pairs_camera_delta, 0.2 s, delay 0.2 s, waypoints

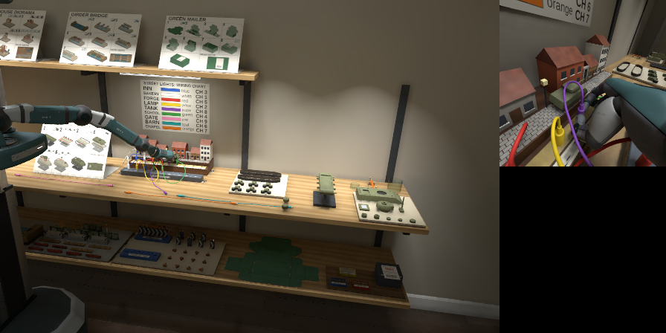R -475 -22 2243, -2 57 82, 99 -11 10, 1, tips 19 35 106, 20 58 108, 6 45 63. Base. Camera 822, 4 -94 -35

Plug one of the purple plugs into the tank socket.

position x=-1 y=+12 z=+6 rotation rx=-0.2 ry=-0.3 rz=+1.0 grip=-1 thumb thumb_x=+2 thumb_y=+19 thumb_z=-11 index index_x=+2 index_y=-16 index_z=-10 middle middle_x=+0 middle_y=+0 middle_z=+0 | base forward=+0 left=+0 turn_left=+0.0
